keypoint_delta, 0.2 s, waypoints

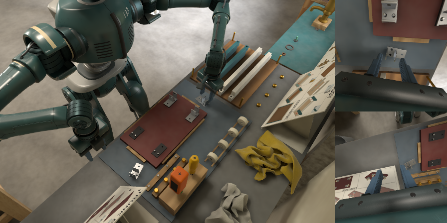R -212 764 391, 0 100 0, 65 0 76, 44. L 194 893 742, 0 100 0, -64 0 77, 43. Base. Camera 963, 2 81 59, 100 -2 0

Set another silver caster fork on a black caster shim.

R500500500 L500510499 B500500500
